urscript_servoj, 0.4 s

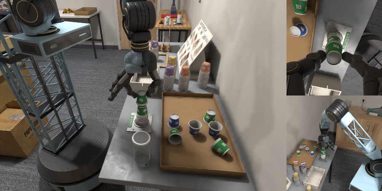R joints -23 42 -42 113 43 41 105, 653 -105 1004, 0 -1 -100, -87 -49 0, 33, tips 0 -30 175, 30 116 164, 0 26 178, -30 116 164. Torso joints 619. Base. Camera 896 -613 1387, -34 74 -58, 91 41 -2
servoj([-0.3945, 0.7366, -0.7306, 1.9770, 0.7472, 0.7119, 1.8290])
rq_move(200)
set_thumb([0.000, -0.030, 0.175])
set_index([0.030, 0.116, 0.164])
set_middle([0.000, 0.026, 0.178])
set_ring([-0.030, 0.116, 0.164])
set_torso([0.619])
set_base([0.000, 0.000, 0.0000])

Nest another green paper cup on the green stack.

servoj([-0.3897, 0.7574, -0.7244, 1.9675, 0.7487, 0.7127, 1.8307])
rq_move(225)
set_thumb([0.000, -0.028, 0.175])
set_middle([0.000, 0.024, 0.178])
set_base([0.000, 0.000, 0.0001])
